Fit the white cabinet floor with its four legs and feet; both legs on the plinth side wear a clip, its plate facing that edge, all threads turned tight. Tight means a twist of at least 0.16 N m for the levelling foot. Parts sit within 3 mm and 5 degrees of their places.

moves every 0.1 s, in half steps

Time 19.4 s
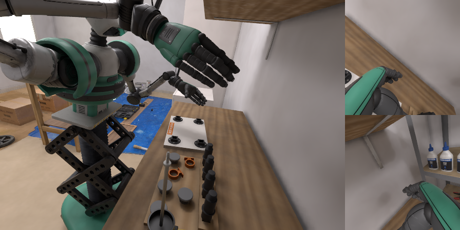C525 R525511340580555524531498405096t515488623i521606624m504606625r487607622l472604602e404500313 L536567449524534409409475466096t515512623i521394624m504394625r487393622l472396602e443596521

hold
hold
R500504496502500500500
R501510492506498499500e495514494
R501518488510498497500e489522491
R501528486512496495500e489532489
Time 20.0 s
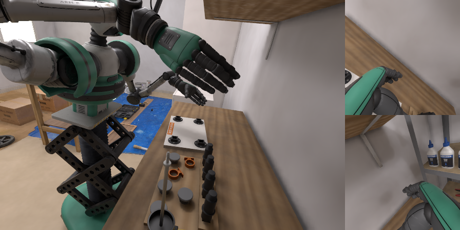C525 R525514338580552528532502405096t515488623i521606624m504606625r487607622l472604602e403502312 L536567449524534409409475466096t515512623i521394624m504394625r487393622l472396602e443596521

R501536488516494495500e489542487
R504542496521492494500e489548485
R507548507523490494500e495556484
R512554521525486492500e501560484
R515556539527480492500e507566485
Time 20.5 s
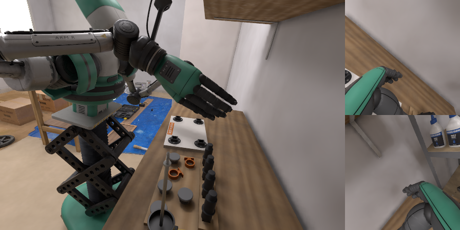C525 R527527341579540546542519411096t515488623i521606624m504606625r487607622l472604602e402516308 L536567449524534409409475466096t515512623i521394624m504394625r487393622l472396602e443596521

R515554559529476492500e517568487
R514550577529472492500e525566488
R512546593527470492500e531564493
R509538609525468492500e541556495
R502534617523466492500e544550500
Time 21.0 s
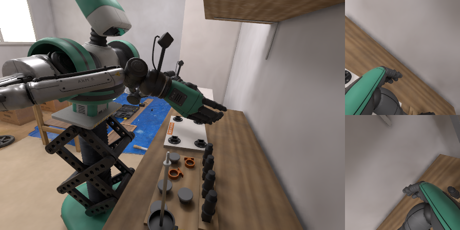C525 R530538366565520573566534433096t515488623i521606624m504606625r487607622l472604602e409533306 L536567449525534409409475466096t515512623i521394624m504394625r487393622l472396602e443596521

R496524620521464492500e546540502
R489520613518466496500e544534504
R483514605514470495500e544522506
R480512593512472497500e538518505
R482508575508476497500e532514505
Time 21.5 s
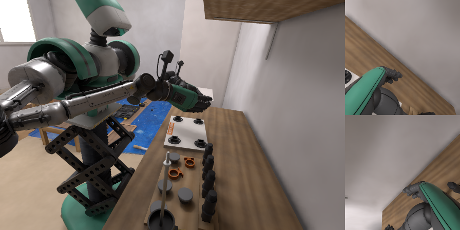C525 R525542395542505591583539460096t515488623i521606624m504606625r487607622l472604602e421542307 L536567449525534409409475466096t515512623i521394624m504394625r487393622l472396602e443596521

R483506555506482499500e524508504
R489504535504490498500e514504501
R495500516e506502500
R498498504500498500500
hold
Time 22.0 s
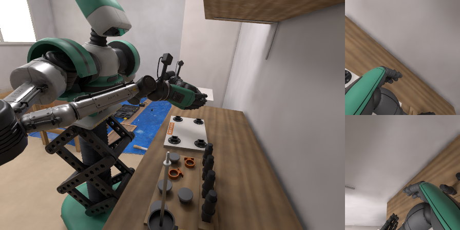C525 R523543402535503594586539467096t515488623i521606624m504606625r487607622l472604602e424543307 L536567449525534409409475466096t515512623i521394624m504394625r487393622l472396602e443596521

R500500498
hold
hold
hold
Re500518504
Re500534506
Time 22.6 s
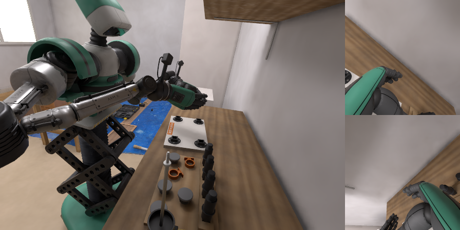C525 R523543402535503594586539467096t515488623i521606624m504606625r487607622l472604602e424544308 L536567449525534409409475466096t515512623i521394624m504394625r487393622l472396602e443596521

Re501542510
Re499546510
R500498498e499552516
Re500558520
Re502564524
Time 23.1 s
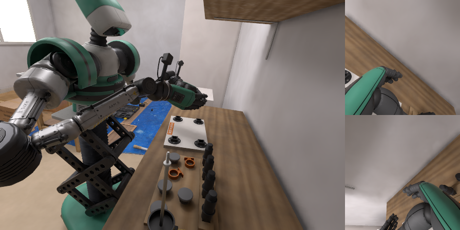C525 R523543402535503594586539467096t515488623i521606624m504606625r487607622l472604602e424557311 L536567449524534409409475466096t515512623i521394624m504394625r487393622l472396602e443596521

R500500498e503570532
Re503574540
Re504578548
R500500500500502500500e507580557
R500500498e508580567
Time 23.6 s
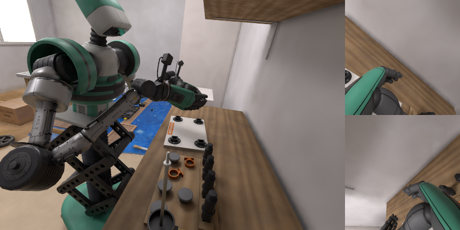C525 R523543402535503593586539466096t515488623i521606624m504606625r487607622l472604602e425576323 L536567449524534409409475466096t515512623i521394624m504394625r487393622l472396602e443596521

Re510576575
R500500498e513570583
Re515564590
R500500500e516558594
R500500500e518548600
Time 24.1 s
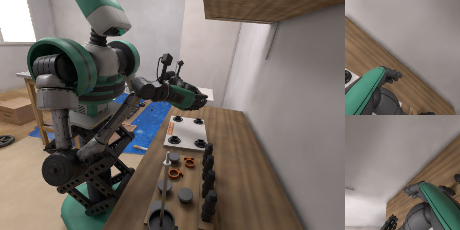C525 R523543401535503594586538466096t515488623i521606624m504606625r487607622l472604602e428594345 L536567449525534409409475466096t515512623i521394624m504394625r487393622l472396602e443596521

Re516538592
R500500500
hold
hold
L500498500
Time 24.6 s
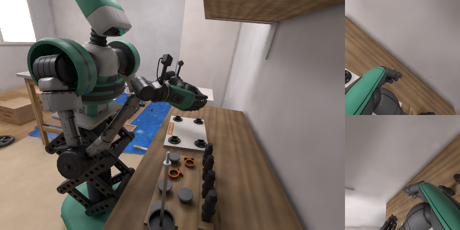C525 R523543401535503594586538466096t515488623i521606624m504606625r487607622l472604602e431599356 L536567449524534409409475466096t515512623i521394624m504394625r487393622l472396602e443596521

R498488500e500492506 L498488500e499496490
R498470502e498474504 L498472502e496486478
R498454502e496456500 L498454500500500498500e494472473
R498446500e496448496 L498446500e498464474
R498446500e498448496 L498446500e500462476
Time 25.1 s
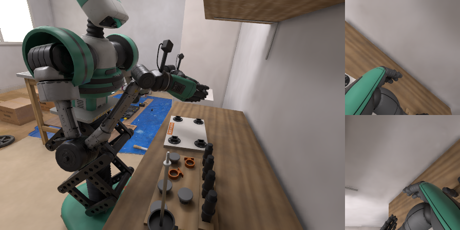C525 R522532402535503594586538466096t515488623i521606624m504606625r487607622l472604602e431591357 L535557449525533409409476466096t515512623i521394624m504394625r487393622l472396602e442591516

R500452500500500500500e496450498 L500454500e498462480
R502460500e492454499 L502460500e496462482
R502466500e486456499 L502468500500500502500e492464481
R502478500e480462500 L500480500e484468481
R502494498 Le487484483
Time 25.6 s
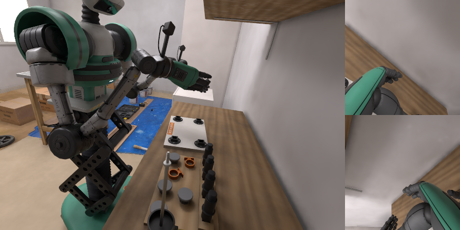C525 R523523402535503594586538466096t515488623i521606624m504606625r487607622l472604602e429578356 L535548449524533409409475466096t515512623i521394624m504394625r487393622l472396602e441581511

hold
R500502500 L502504500
hold
hold
B499499498
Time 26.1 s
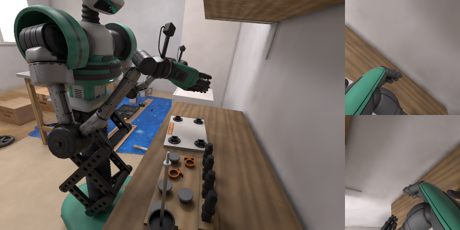C525 R523524402535503594586538466096t515488623i521606624m504606625r487607622l472604602e428578356 L536549449525534409409475466096t515512623i521394624m504394625r487393622l472396602e440581510

B497493489
B494484476
R497498494502500500500 B490475462
B486467450
B484461441
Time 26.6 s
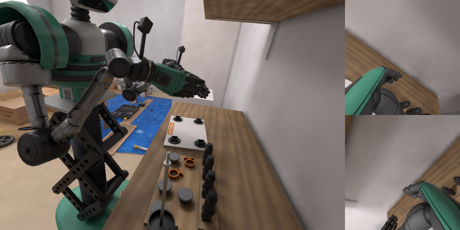C525 R511524378547503588581539456096t515488623i521606624m504606625r487607622l472604602e414578347 L530549423513534407406475478096t515512623i521394624m504394625r487393622l472396602e442581498

R494498496 B482457435
B481457433
B481458433
B482460438
B485464445
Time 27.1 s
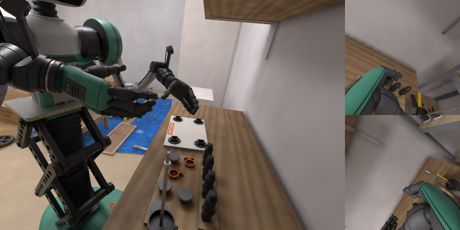C525 R479524336566502575568539438096t515488623i521606624m504606625r487607622l472604602e377578329 L508548377490534406403475501096t515512623i521394624m504394625r487393622l472396602e441581470

B488471456
B492480468
B495489483
hold
hold
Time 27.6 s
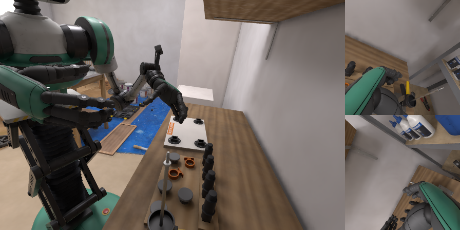C525 R466524325572502569563539433096t515488623i521606624m504606625r487607622l472604602e361578325 L498548363483534407403475509096t515512623i521394624m504394625r487393622l472396602e438581459

hold
hold
hold
hold
hold
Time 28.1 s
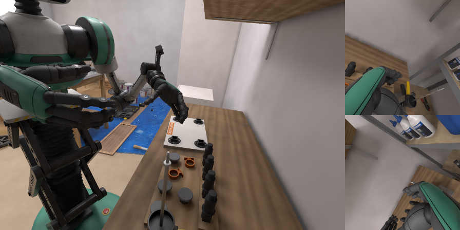C525 R466524325572502569563539433096t515488623i521606624m504606625r487607622l472604602e361578325 L498548363483534407403475509096t515512623i521394624m504394625r487393622l472396602e438581459

hold
hold
L504506496506502497500
L513520491519504488500e519496492
L529540484536508473500e532494481
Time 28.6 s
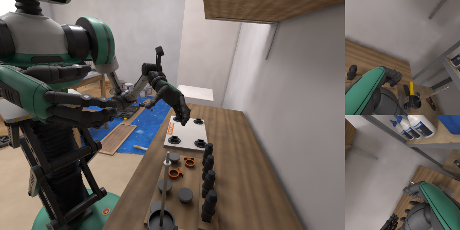C525 R466524325572502569563539433096t515488623i521606624m504606625r487607622l472604602e361578325 L500552362484543411402481509096t515512623i521394624m504394625r487393622l472396602e440580458

L546556482555514462500e550488472
L563568487574520454500e567478467
L576568500589522449500e573470464
L587560519597522448500e575464464
L591542538600520452500e573458466
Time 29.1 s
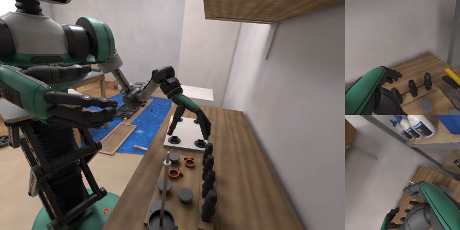C525 R467524325572503569563539433096t515488623i521606624m504606625r487607622l472604602e361578325 L520571364502595468404511526096t515512623i521394624m504394625r487393622l472396602e457574450

L588520549598518460500e567456469
L578500555587514469500e556456475
L562492551570508478500e544464484
L541488538549504486500e529474488
L520490522525502492500e515488493
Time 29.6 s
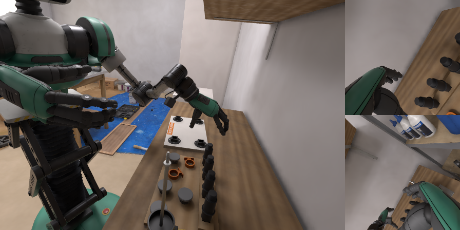C525 R467524325572503569563539433096t515488623i521606624m504606625r487607622l472604602e361578325 L538571379523593530410509542096t515512623i521394624m504394625r487393622l472396602e470564444

L507494509508500497500
L500498500
hold
hold
hold
L500514500t500498501i500502501m500502500r500502500l500501501
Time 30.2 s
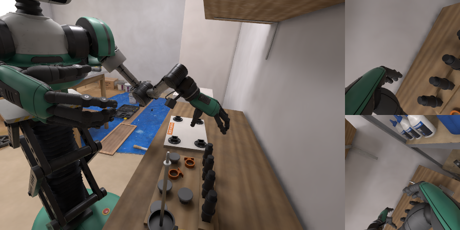C525 R467524325572502569563539433096t515488623i521606624m504606625r487607622l472604602e361578325 L538571379524592531410509542096t515512623i521394624m504394625r487393622l472396602e471564444

L500528500t500493501i500507501m500508500r500508500l500505503
L500544500t500489501i500511501m500512500r500512500l500508504
L500550500t500487500i500513500m500512500r500512500l500508504
L498544500t500488500i500511500m500512500r500512500l501508504
L498530500t500498500i500501500m500501500r500506500l501506503
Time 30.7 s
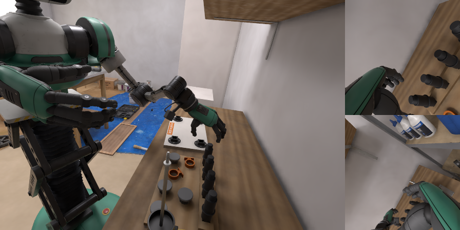C525 R467524325572503569563539433096t515488623i521606624m504606625r487607622l472604602e361578325 L538581379524592531410509542072t515497624i521410625m504409625r488409622l472406607e468567446

L500516500t500485500i500507500m500505500r500506500l500508502
Lt500496500i500502500m500502500r500502500l500505501
Lt500497500i500504500m500505500r500503500l500502500
Lt500492499i500505500m500503500
L500502502t500499500i500502500m500502500r500502500l499495499
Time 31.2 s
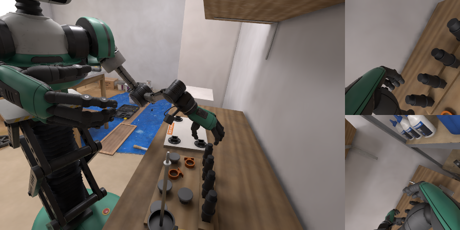C525 R467524325572502569563539433096t515488623i521606624m504606625r487607622l472604602e361578325 L538583379524592531410509542058t515488624i521416626m504414625r488415622l474416611e467567446

L505516506t500496500i500504500m500506500r500505500l499501499
L513536511t500497500i500505500m500505500r500505500l499506499
L521558518m500505500r500505500
L524572522i500505500m500505500r500505500
L524572522i500501500m500501500r500504500l500498499
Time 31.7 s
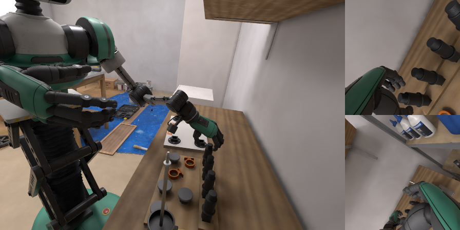C525 R467524325572502569563539433096t515488623i521606624m504606625r487607622l472604602e361578325 L542595383524592531410509542046t515482624i521423626m504421625r488421622l473422610e465569449

L520562520t501484497i500509498m500504499l500500499
L513548515t500499500i500501500m500502500
L509534511t500491498i500506499m500505499l500501500
L503518506t499508501i500497500m500501500
Li500498500
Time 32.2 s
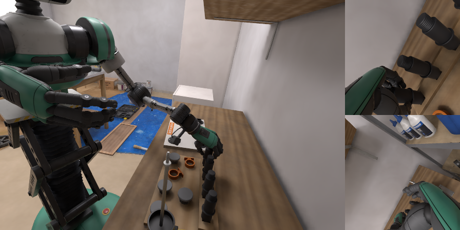C525 R467524325572502569563539433096t515488623i521606624m504606625r487607622l472604602e361578325 L545606386524592531410509542033t515475623i521428625m504426625r488424622l473422609e463570451

L500500500
hold
hold
Lt500496500i500503500m500503500r500504500l500503500
Li500504500m500504500r500505500l500505500
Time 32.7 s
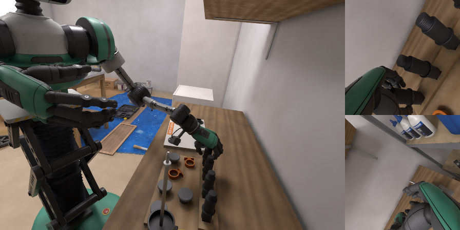C525 R467524325572502569563539433096t515488623i521606624m504606625r487607622l472604602e361578325 L545606386524592531410509542040t515481624i521426625m504426625r488425622l473423609e463570451

Lt500496500m500504500r500505500
Lt500497500i500504500m500504500r500505500l500505500
Lt500497500i500504500m500504500r500505500l500505500
Lt500497500m500504500r500505500l500505500
Lt500497500i500504500m500504500r500505500l500505500
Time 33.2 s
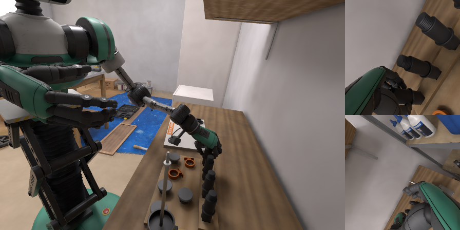C525 R467524325572502569563539433096t515488623i521606624m504606625r487607622l472604602e361578325 L545606386524592531410509542029t515476624i521432625m504432625r488433622l473431609e463570451

Lt500501500m500504500r500505500l500505500
Lt500499500i500499500m499500500r500503500l500503500
Lt501491498i500502499m500500499r500501500
Lt501484496i500505498m500501499
Lt501483496i500508498m501504499
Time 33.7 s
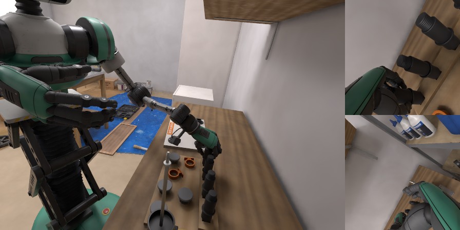C525 R467524325572502569563539433096t515488623i521606624m504606625r487607622l472604602e361578325 L545606386524592531410509542026t515473624i521432625m504432625r488437622l473435609e463570451

L500492500i500509498m500506498
L500474500t501486497i499510498l500501500
L500452502m500507498r500501500
L500426504e519482508
L499406512
